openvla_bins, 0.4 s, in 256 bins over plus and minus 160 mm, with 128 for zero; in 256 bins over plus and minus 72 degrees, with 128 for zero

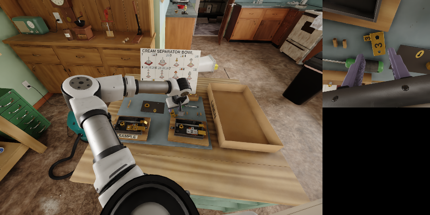R 77 10 730, -6 43 90, -95 25 -18, 43. Base. Camera 612, 0 -69 -73

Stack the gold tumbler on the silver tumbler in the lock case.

125 136 140 126 128 132 100 128 128 128
